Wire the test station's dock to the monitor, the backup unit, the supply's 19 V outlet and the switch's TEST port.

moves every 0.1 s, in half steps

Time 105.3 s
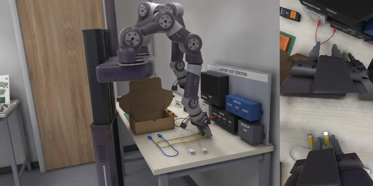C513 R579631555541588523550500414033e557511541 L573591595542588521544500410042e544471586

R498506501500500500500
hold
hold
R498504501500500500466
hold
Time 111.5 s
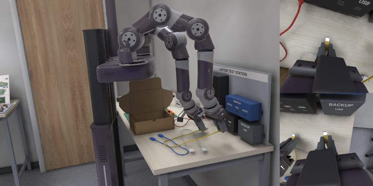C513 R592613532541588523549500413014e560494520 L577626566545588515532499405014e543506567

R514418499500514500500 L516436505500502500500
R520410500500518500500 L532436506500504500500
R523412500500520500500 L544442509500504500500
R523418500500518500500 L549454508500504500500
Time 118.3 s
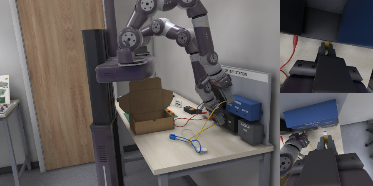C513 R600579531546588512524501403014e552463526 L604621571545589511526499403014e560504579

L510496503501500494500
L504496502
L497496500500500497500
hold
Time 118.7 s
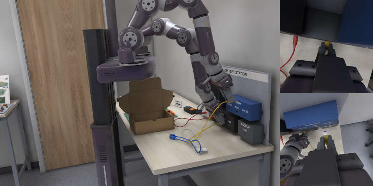C513 R601579531545588512524501403014e552463526 L604621571546588511526499403014e559504578

hold
hold
hold
L500496500499500498513
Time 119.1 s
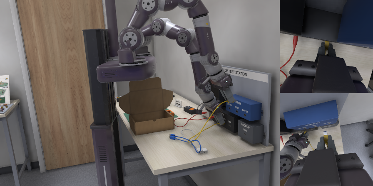C513 R601579531545588512524500403014e552462526 L604621571546588511526499403014e559504578

hold
hold
hold
R498500504 L497496502
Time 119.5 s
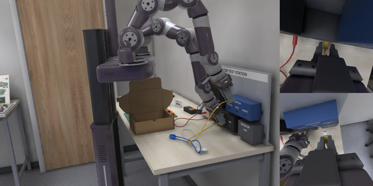C513 R601579531545588512524501403014e552462526 L604621571546588510526498403027e559504578

R497508520 L491482502
R498518537 L483466500
R498524547 L477450502
R496524548 L470440510502500499503
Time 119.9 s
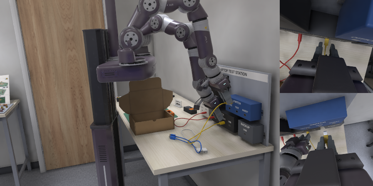C513 R601583539545588512524500403014e553466530 L600613571547588510525498403027e557497578

R496522541 L464432519
R497514532 L458428527501500502503
R496508518 L457428533
L459434539e474432525
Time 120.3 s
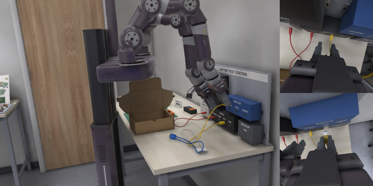C513 R600586544545588512524500403014e553469535 L593600575547588510525498403031e553481580

R498498501 L463442538e473444528
L468450534503498500503
L472458529
L475464526501500502500
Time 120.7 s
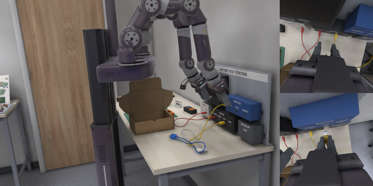C513 R600587544545588512524501403014e554469535 L586589582547588511525499403034e547470585

L480470520501500502500
L485478516
L492488509
L495496504
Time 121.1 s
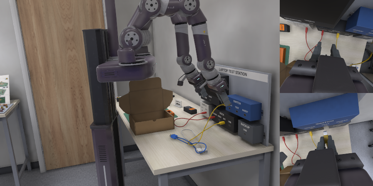C513 R600586544545588512524501403014e554469535 L584584585546588511525499403034e545465587

hold
hold
hold
R501510502 L498498501
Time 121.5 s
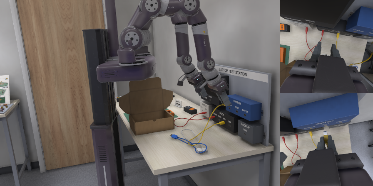C513 R601587544545588512524501403014e554469535 L583584585546588511525499403034e545465587

R504524502
R508534501
R511536502
R512530503500500497500
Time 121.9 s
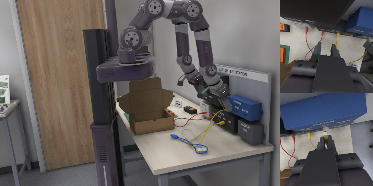C513 R603594544545588512524501403014e556476536 L584584585546588511525499403034e545465587

R512524503
R512516503
R514508505
R512500506
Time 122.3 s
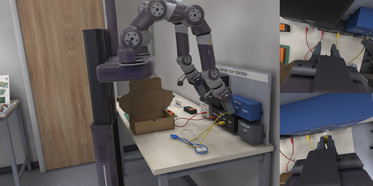C513 R606598545546588512524501403014e558481536 L583584585546588511525499403034e545465587

R508498504
R510498503
R510498503
R514496505
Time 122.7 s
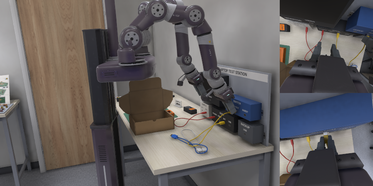C513 R608597546546588512524500403014e559481536 L583584585546588511525499403034e545465587

R515498506
hold
hold
hold
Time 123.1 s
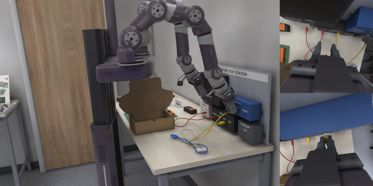C513 R609597546545588512524500403014e559481537 L583584585546588511525499403034e545465587

R512500506501500492500
R518502507503500488500
R519500508502498496500
R519496508499498506500
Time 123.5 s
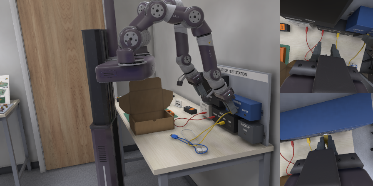C513 R609597546547587512524501403014e559482536 L583584585546588512525499403034e545465587

R522496509497500510500
R522496509499500508500
R522498509500498497500
R523500508502500486500
